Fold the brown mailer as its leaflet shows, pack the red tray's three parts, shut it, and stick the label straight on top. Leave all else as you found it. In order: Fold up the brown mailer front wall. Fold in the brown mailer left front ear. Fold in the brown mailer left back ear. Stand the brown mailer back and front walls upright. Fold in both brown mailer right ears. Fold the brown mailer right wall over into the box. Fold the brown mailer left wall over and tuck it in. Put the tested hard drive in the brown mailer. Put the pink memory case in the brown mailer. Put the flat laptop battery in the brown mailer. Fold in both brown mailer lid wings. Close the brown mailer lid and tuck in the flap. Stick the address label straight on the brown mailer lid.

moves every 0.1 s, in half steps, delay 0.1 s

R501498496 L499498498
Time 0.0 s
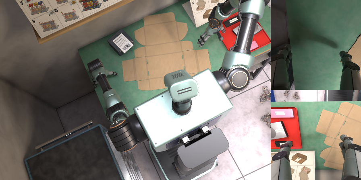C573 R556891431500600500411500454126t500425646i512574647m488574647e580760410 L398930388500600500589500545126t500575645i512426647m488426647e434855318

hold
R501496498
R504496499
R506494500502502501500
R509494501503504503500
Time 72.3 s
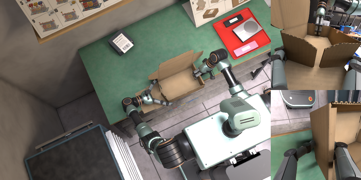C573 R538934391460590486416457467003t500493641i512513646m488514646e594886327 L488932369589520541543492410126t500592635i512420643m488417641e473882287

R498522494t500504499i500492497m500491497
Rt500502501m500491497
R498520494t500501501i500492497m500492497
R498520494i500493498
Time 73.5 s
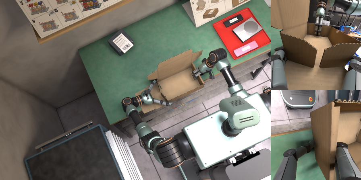C573 R537934391461591485416458466007t500490642i512514647m488515646e594886328 L487932370589520541543492410126t500592635i512419643m488417641e473882287

R500490494t500498499i500504499m500504500
R500490494t500492500i500509500m500508500
R501492496498500501500t500487502i500509500m500508500
R501492498t500485502
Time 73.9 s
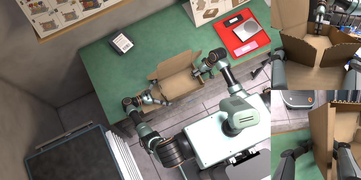C573 R537931390460590484416457466020t500483643i512520646m488521646e593886327 L488932369589519541543492410126t500592635i512419643m488418642e473882287

R502492499499500502500t500490502i500504500
R501490498t500497501
R501494498
hold
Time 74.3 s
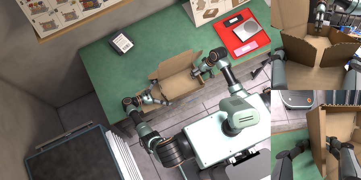C573 R536930390459590484417456467036t500472645i512526646m488525646e593886328 L488932370589519541543492410126t500592635i512419643m488418642e473882287

hold
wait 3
R504502499
hold
hold
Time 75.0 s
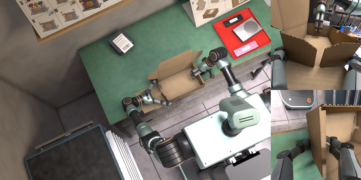C573 R537930390459590483417456467035t500473645i512526646m488526646e594886328 L488932370589519541543492410126t500592635i512419643m488418642e473882287

hold
R502472501499500504500
R506446505498498507500
R508436506
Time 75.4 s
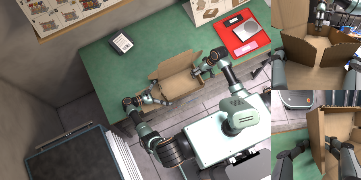C573 R537927391458589483417454467035t500473645i512526646m488526646e594886328 L488932370589519541543492410126t500592635i512419643m488418642e473882287

R512444505
R519468507
R526494509
R521512508
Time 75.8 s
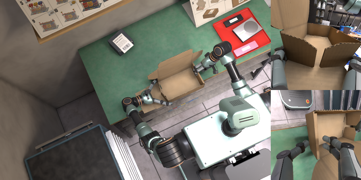C573 R540918392457588482418453466035t500473645i512526646m488526646e597886332 L488932370589519541543492410126t500592635i512419643m488418642e473882287

R511516503
R504514499
R501510498
Rt500500501
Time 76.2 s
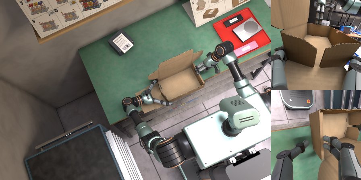C573 R542920393456588482418453466036t500473645i512527646m488527646e600886333 L488932369589520541543492410126t500592635i512420643m488418642e473882287

Ri500499501
hold
R501504498
R501504498m500497501 L499496498t500498501i500502501
R502506499i500497500 L492494494501500502500t500499500i500501500m500501500
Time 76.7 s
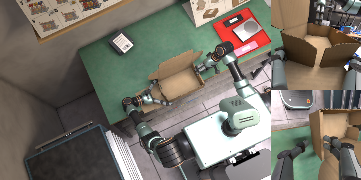C573 R542921393456588482419453466038t500473646i512528647m488528646e600886333 L488932369589519541543492410126t500592635i512420643m488418642e473882287

R504508499i500497499 L486494490t500501499i500499499m500499499
R504510499m500496500 L482492489501502504500t500503498i500497498m500497498
R504510499i500497499m500495499 L482492489501502504500t500505497i500493496m500493496
Ri500499500m500499499 L482490489503502503500t500501499i500491494m500493495
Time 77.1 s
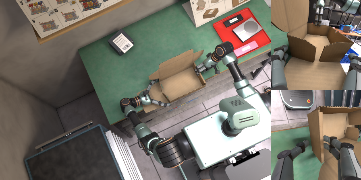C573 R542923393457588482418453467036t500473646i512526647m488526647e600886333 L484931368589521540543494410126t500593634i512418642m488417641e472882285

Ri500501500 L484492488503502503500t500497501
Ri500501500m500501499 L484492488501500504500t500496502
Rm500501500 L484492488501500504500t500498502
L483492486503502503500t500499501
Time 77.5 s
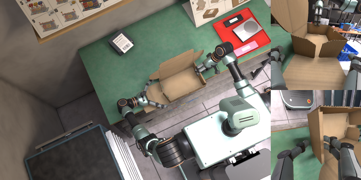C573 R542923393457588482418453466036t500473646i512526646m488526646e600886333 L481930366589523540542496409126t500592634i512410637m488411636e469881283

L484492488503502503500
L489494493
L497496497501500502500
L502498499
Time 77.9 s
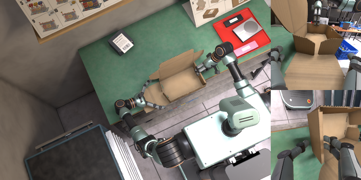C573 R542923393457588482418453466036t500473646i512526646m488526647e600886333 L478929364589524540541498409126t500591635i512410636m488410636e467881282

hold
hold
hold
R499456496t500493500i500507500m500507500 L492492481499486504500t500493506i500508506m500507506
R494420495498504501500 L486486462499474511500t500489508i500512508m500511508
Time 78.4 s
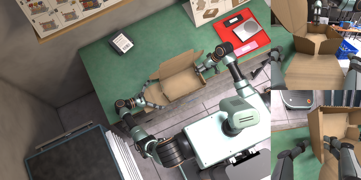C573 R542923393457588482418453466036t500473646i512526646m488526647e600886333 L478929364588524540541498409126t500591635i512410636m488410636e468881281

R488430489485522500500 L485484450500470513500t500488508i500512508m500512508
R482460482470542499500 L485482452501468510500t500486506i500513506m500514506
R478486482461552497500 L487484456501468510500t500488504i500512504m500513504
R474496485461554497500 L487486458501468510500t500492502i500511502m500510502
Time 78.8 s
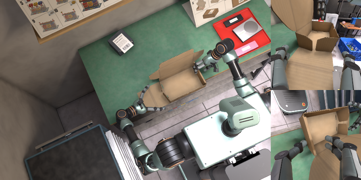C573 R539910391454586480414451485049t500466646i512533647m488533647e598886335 L474926356576532557559502419126t500578644i512423645m488423644e469882258

R472500483460556498500 L494490458501468510500i500513501m500512501
R471500482460556498500 L502496460501468510500t500498500i500512500m500513500
R469504480459556496500 L514504462507468508500t500495500i500511500m500512500
R468508483458554494500 L524512468512470507500t500490500i500511500m500512500
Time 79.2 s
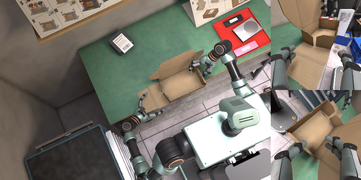C573 R533910388447581475417456534050t500466646i512533647m488533647e596886333 L472925348558537573576507436114t500570646i512439647m488439647e469876237

R462516486456554493500 L531522470514470504500t500490500i500511500m500512500
R459524489456552493500 L536526472514468504500t500491500i500511500m500512500
R461542489460544493500 L537528472514468504500t500492500i500509500m500505500
R470560490471532494500 L539528469514470504500t500491499i500505500m500505500
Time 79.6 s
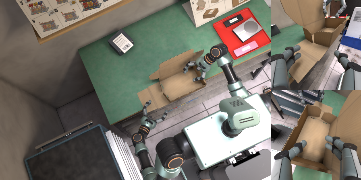C573 R524913385440576473437477574050t500466646i512533647m488533647e591886330 L477929342538532587588516455089t500559646i512452647m488453647e482874226

R481580491484518496500 L539530469512470505500t500491499i500503500
R489588493 L539528471512468507500t500490500
R499566496 L536526474512470507500t500498500i500504500m500504500
R501536498 L531528478512470505500t500490500i500511499m500511499
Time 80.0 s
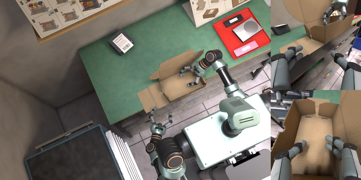C573 R519929383438573471449491586050t500466646i512533647m488533647e590886328 L484935336516524596595522478074t500548645i512457647m488457647e501873222

R502520499 L523534485509478503500t500497500i500500499m500499500
R502516499 L514542490507488502500t500492500i500503500m500503500
R502514499 L500550500t500501500i500495500m500495500
L492552507501498502500
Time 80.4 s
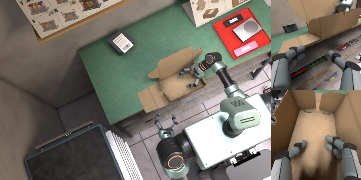C573 R519934383438573472449489585049t500466646i512533647m488533646e590886328 L489942332500518598597525496063t500542646i512462646m488461646e512874226

L492532509
L497512505
hold
hold
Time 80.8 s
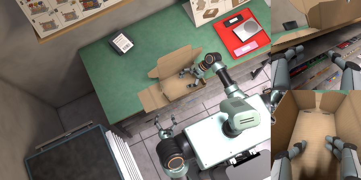C573 R519934383438573472449489585050t500466646i512533647m488532646e590886329 L488949333499517599596526497067t500543646i512459646m488459646e510877231

Rm500501501 L500498500
hold
L501500502
Rm500502502
hold
L499500502
hold
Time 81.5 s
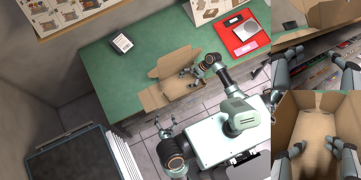C573 R519934383438573472449489586050t500466646i512533647m488532647e590886329 L488950333499517599596526497067t500543646i512459646m488459646e510877231

hold
Rm500503501 L492498521
L483498541
L479498548
Rm500503501 L482494543
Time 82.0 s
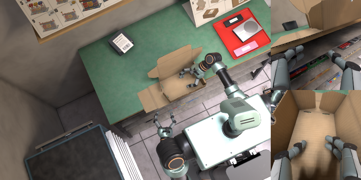C573 R519934383438573473449489586049t500466646i512533647m488532647e590886328 L486949337499517599596526497067t500543646i512459646m488459646e509879234

Rm500504501 L485468527497504511500
L490442509497506526500
R503514497 L494438500495512537500
L496446501491516545500
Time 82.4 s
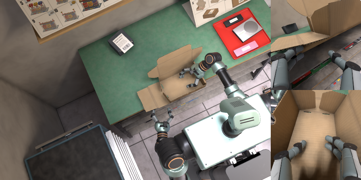C573 R519934383438573472449489586050t500466646i512533647m488532646e590886328 L483943343500518598594534494067t500543646i512459646m488459646e508879233

L499452504487520548500i500498501
L500454508487524548500
Rm500504502 L499456511490530543500
L498458513491534538500i500498500
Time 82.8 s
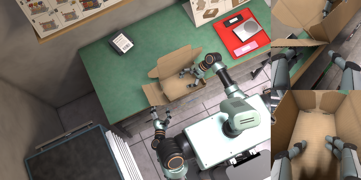C573 R519934383438573472449489585049t500466646i512533647m488533646e590886328 L482933343506527596575562478067t500543646i512459647m488459646e506875226

L497456518492538536500
Rt500500499 L498458520494540535500
Rm500505501 L500460521495542533500i500498500
L501460523495542533500
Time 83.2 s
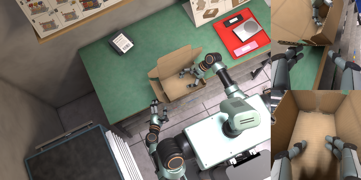C573 R519934383438573473449489586049t500466645i512533647m488532647e590886328 L482924346523536590547577457068t500543646i512458647m488459646e495875224

L502466527499544530500
Rt500500501 L505470530500546529500
Rm500505502 L508474533502548527500
L509476537501548525500
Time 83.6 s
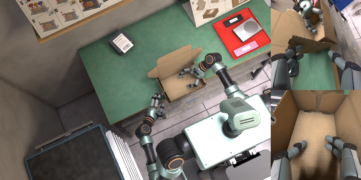C573 R519934383438573473449488585049t500466645i512533647m488533646e590886328 L483917351541545580513584447068t500543646i512458647m488459646e484877231

Rm500505502 L510482539501548525500
L507488538503548524500
L505496538503548522500i500499499
Rm500506502 L505504538503548522500
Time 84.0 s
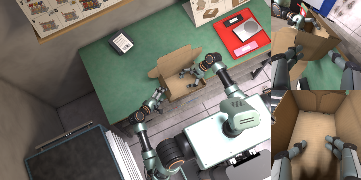C573 R519934383438573473449489585049t500466645i512533647m488533647e590886328 L485913358557552563479584450068t500543646i512458647m488459646e479883247

L503510537499546525500
L502514535497544530500
L505518532490538535500i500501501
L512522526483528539500
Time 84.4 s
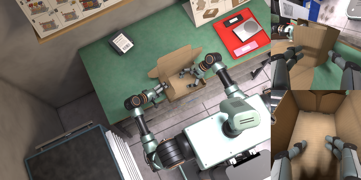C573 R519934383438573473449489585049t500466645i512533647m488532647e590886328 L486915365565563542448577463069t500543646i512456646m488459646e480886268

L518528519478514544500i500503501
Rm500507501 L522534512476504545500
L514550506483500532500i500503500
Rt500499501 L502562499491498517500i500502500m500500501
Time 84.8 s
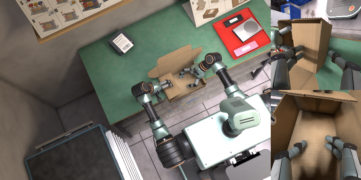C573 R519934383438573473449489585049t500466645i512533647m488532647e590886328 L489921369548585524424553463068t500543646i512457647m488458646e494886285

L497546497i500502500
L497520497
hold
Rt500498500
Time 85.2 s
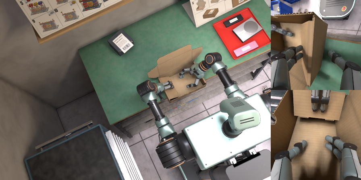C573 R519934383438573472449489585049t500467646i512533647m488533646e590886328 L489929369541589520420546461069t500543646i512458646m488457647e498886285

L500502500t500496500i500501500m500500499
L502502501t500493500m500500499
Rt500498500 L503502503t500493500i500506500m500506500
L503500503t500485497i500514499m500514499
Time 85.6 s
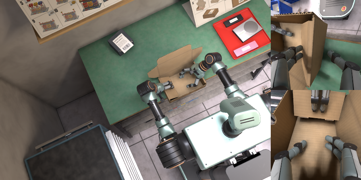C573 R519934383438573472449489585049t500466645i512533647m488533646e590886328 L489929369541589520420546461066t500540646i512458646m488457646e498886285

Rm500507502 L503500503t500476493i500522496m500522497
Rt500498501 L503500503t500477493i500521496m500521497
L501498504t500479493i500523495m500523495
Rt500498501m500508502 L506494505t500511504i500495503m500496502
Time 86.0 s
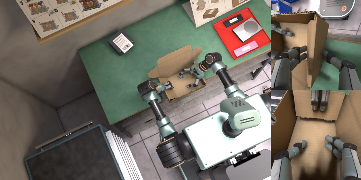C573 R519934383438573472449489585049t500466645i512533647m488532646e590886328 L490930369541589520420545460033t500523642i512473644m488472645e499886286

L508494506t500515504i500489503m500490503
Lt500516503i500485503m500487503
Rt500497500 L503500503t500510501i500491501m500492501
Lt500499500
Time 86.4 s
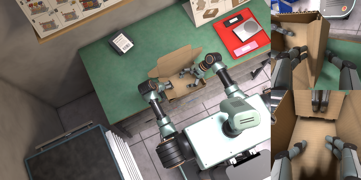C573 R519934383438573472449489585049t500467646i512533647m488533647e590886328 L490929370541589520420546460049t500534646i512468647m488468647e500885286

Lt500496500i500502500
Lt500495499i500504499m500501500
Li500505499m500502500
Lt500494500i500501500m500500499
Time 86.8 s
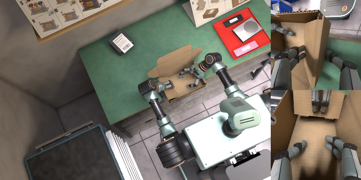C573 R519934383437573473449489586049t500466645i512533647m488532647e590886328 L490929370541589521420546460052t500534646i512465647m488464647e500885287

Rm500509501 L498502499t500495500
Rt500497501 L495504497t500493499i500506499m500506499
L494506495t500484495i500517496m500517497
L494506495t500475490i500526493m500525494
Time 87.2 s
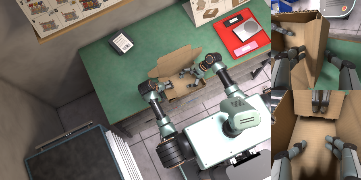C573 R519934383438573473449489586049t500466645i512533647m488533646e590886328 L490929370541589520420546460048t500530646i512465647m488464646e499885286

L494504495t500477490
L495502497t500476490i500518495m500518495
Rm500509502 L498500499t500479492i500512497m500512498
L498500499i500512497m500511498
